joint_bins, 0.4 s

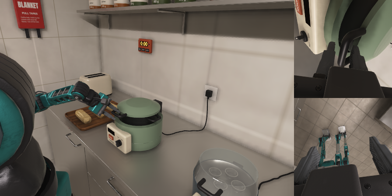R joints 142 28 -126 68 -47 101 -150, 484 -225 374, 0 0 -100, 0 -100 0, 94. L joints 141 104 -122 125 -126 84 -29, 406 507 208, 60 38 -70, 50 50 70, 30. Torso joints 232. Camera 584 -316 628, -2 93 -37, 100 4 2

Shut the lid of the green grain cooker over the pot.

128 128 128 128 128 128 128 255 136 124 160 141 152 164 126 154 128
